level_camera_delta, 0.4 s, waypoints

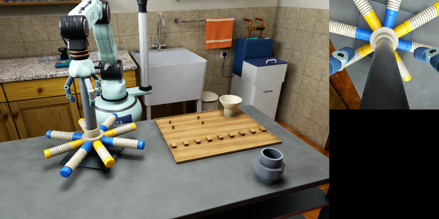R -293 347 816, 0 100 0, -47 0 -88, 93, tips 0 -55 147, 47 27 147, -47 28 147. Base. Camera 594, -1 44 90, 100 2 0

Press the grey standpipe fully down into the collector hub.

R499523500500500500499t500500500i500500500m499501500 B500500500
